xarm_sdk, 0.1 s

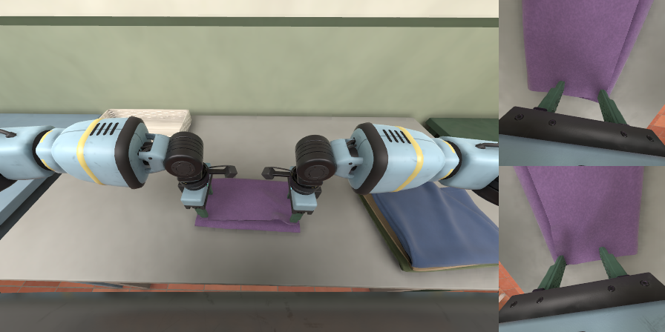R 419 -126 34, 0 0 -100, 100 -5 0, 64. L 434 127 34, 2 0 -100, -100 5 -2, 63. Base. Head 0 50. Camera 199 0 482, 64 0 -77, 0 -100 0
right.set_servo_cartesian([418.9, -126.1, 33.9, -179.9, -0.1, 87.4])
right.set_gripper_position(491)
left.set_servo_cartesian([433.5, 126.8, 34.0, -178.9, -0.1, -92.7])
left.set_gripper_position(489)
base.move(0.0, 0.0, 0.0)
head.move(0.0, 50.0)

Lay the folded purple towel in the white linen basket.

right.set_servo_cartesian([416.3, -126.1, 33.4, -179.4, -0.1, 87.3])
left.set_servo_cartesian([430.6, 127.8, 33.1, -179.4, -0.1, -92.6])
base.move(0.0, 0.2, 0.0)
